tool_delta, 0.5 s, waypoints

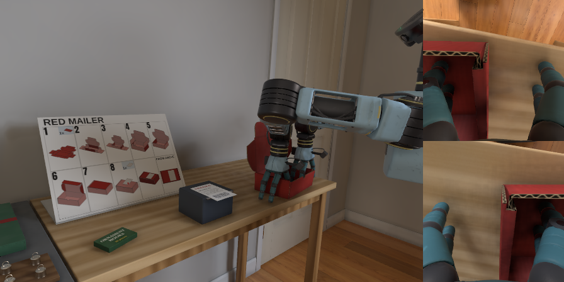R 389 342 1130, 5 100 5, -64 7 -76, 112, tips 19 -66 131, 19 67 131, -19 67 131, -19 -66 131. L 236 346 951, -2 100 -1, -63 -2 -78, 112, tips 18 66 131, 19 -67 131, -19 -67 131, -19 66 131. Base. Camera 361, 1 18 98, 100 -4 0

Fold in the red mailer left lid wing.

R500500512501500500500i500500500m500500500r500500500 L501502509494501500490t500500500i500512504m500507503r500499500 B500500500
